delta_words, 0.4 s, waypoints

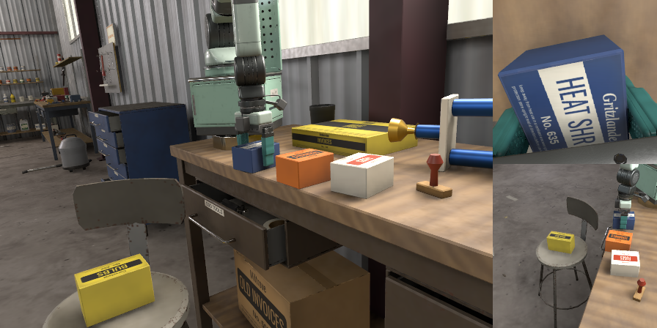R 9 218 938, 0 100 0, 65 0 -76, 82. Camera 1122, -2 24 97, 100 8 0

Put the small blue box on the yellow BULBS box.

R up 45 close 2
